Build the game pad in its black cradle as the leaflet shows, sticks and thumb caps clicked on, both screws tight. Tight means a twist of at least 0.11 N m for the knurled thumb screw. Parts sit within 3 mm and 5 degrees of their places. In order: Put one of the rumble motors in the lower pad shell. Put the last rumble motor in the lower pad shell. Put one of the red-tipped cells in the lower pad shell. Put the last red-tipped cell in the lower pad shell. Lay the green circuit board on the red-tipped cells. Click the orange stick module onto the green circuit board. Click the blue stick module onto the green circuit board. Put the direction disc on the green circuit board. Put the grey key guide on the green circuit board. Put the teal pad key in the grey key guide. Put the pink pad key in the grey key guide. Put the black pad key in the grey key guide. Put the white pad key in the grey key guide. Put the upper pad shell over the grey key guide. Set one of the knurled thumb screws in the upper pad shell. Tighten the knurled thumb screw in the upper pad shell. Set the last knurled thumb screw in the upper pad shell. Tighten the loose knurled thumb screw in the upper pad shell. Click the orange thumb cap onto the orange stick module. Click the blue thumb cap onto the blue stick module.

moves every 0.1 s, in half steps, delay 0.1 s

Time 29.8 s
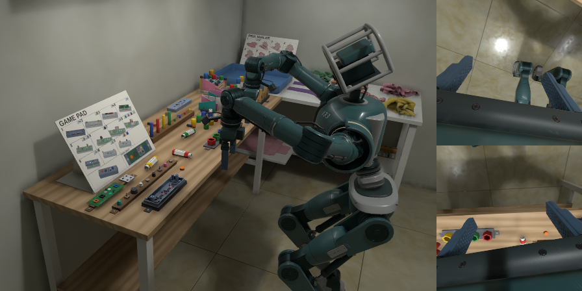C526 R544651625500600500476500403110e586606688 L522654539500600501524499597110e574612486

hold
B503500503
B511498511
B521497522
B532495533
B542494543
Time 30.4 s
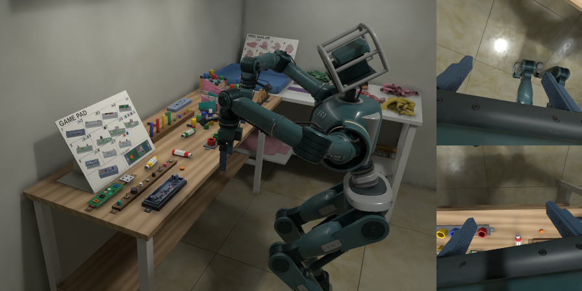C526 R533651621499600500484500401110e573606688 L517654534500600501517499599110e573612485

B550494551
B557494558
B562493563
B565493567
B567493568
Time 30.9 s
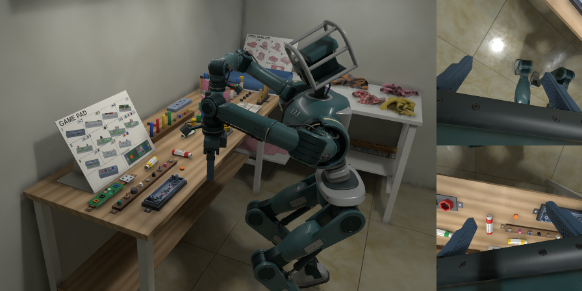C526 R498651605500600500507500400110e524606679 L503654516500600501494499600110e569612481

B566493568
B564493566
B560494563
B555494557
B548494550
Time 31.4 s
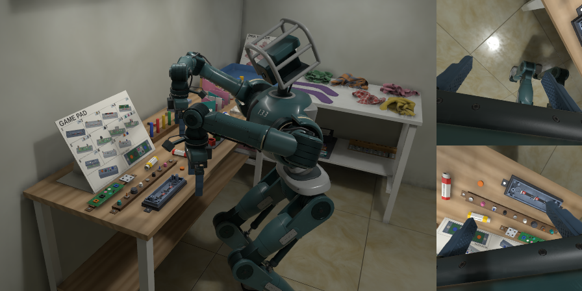C526 R471651582500600500528500404110e475606657 L494654496500600501473499596110e566612476

B540495541
B530496531
B519497520
B509498509
hold
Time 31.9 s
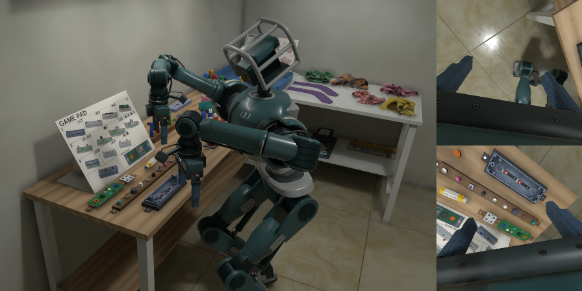C526 R459651569500600500538500407110e456606645 L492654487500600501463499593110e565612474

hold
hold
hold
hold
R497492511500504500460 L512498493
R495486526502508499460 L524498485
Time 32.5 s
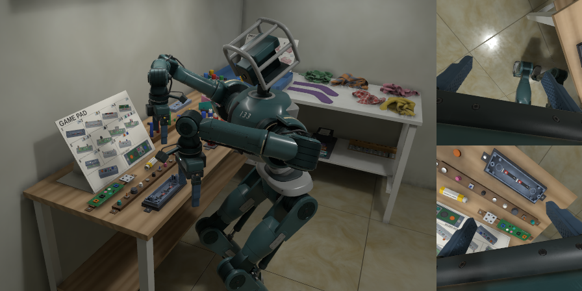C526 R460651570500600500537500407110e456606646 L492654487500600501463499593110e566612474

R488494557502512499460 L532496480
R480508583500514500460 L539496476
R476520599500516500460 L544494476
R476526602500516500460e506520602 L546494472
R477530604500514500460 L548496471
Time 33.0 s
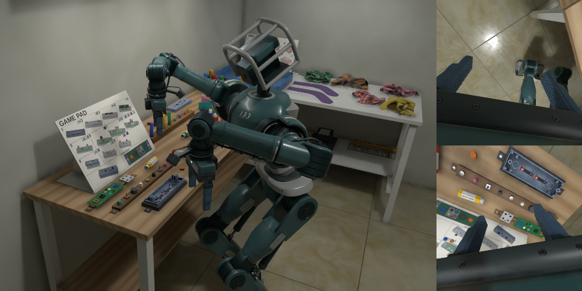C526 R455652589500600500525500403066e456610667 L502653481500600501463499593110e575619472

R477528604500514500500 L548496471
R477528604502516499500 L546494472
R476528602502516499500 L541494475
R476528602502514499500e537534587 L534496479
R476530602500514500500e544534583 L527498483
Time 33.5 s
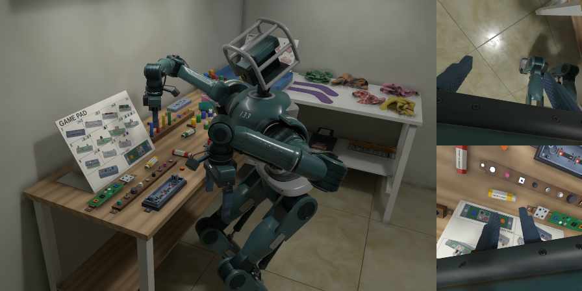C526 R448660617500600500512500401030e463619693 L514652473499600501463499593110e584627471

R476528602500514500500 L515500491
R476528602500516500500 L505500497
R476528602502516499500
R476528602502514499500
R476528602500514500500
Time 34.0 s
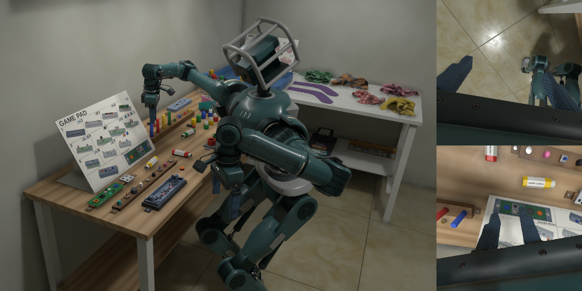C526 R440668648500600500496500400030e476631712 L517652472500600501463499593110e585628471

R476528602500516500500
R476528602501516502500
R475528600501514502500
R475532600500514500500
R475538597500516500500
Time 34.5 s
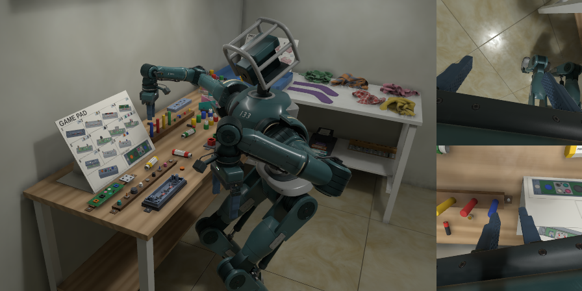C526 R434675673500600499484499401030e491639722 L517652472500600501463499593110e585628471

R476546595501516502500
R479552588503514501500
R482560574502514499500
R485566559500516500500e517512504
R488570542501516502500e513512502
